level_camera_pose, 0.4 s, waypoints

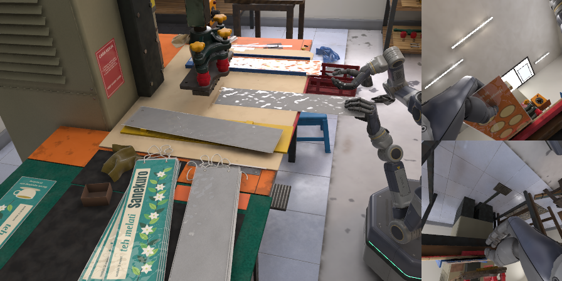R 455 847 1534, -95 -11 30, -23 89 -40, 6, tips 15 35 124, 21 56 126, 4 57 125, -13 58 121, -28 59 109. L 435 820 1270, -88 -24 42, -29 95 -6, 0, tips 16 -40 124, 22 -54 125, 5 -52 124, -12 -49 122, -28 -51 109. Base. Camera 1580, -5 59 80, 100 9 0
R614712634405489530477589460006t500500500i500500500m500500500r500500500l500500500 L609705567412476542471595494000t500500500i500500500m500500500r500500500l500500500 B500500500

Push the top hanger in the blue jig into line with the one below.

R613727630408481533462561430000t500506500i500494499m500494500r500494500l501494500 L609705567412477541472596494008t500505500i500495500m500494500r500494500l500494500
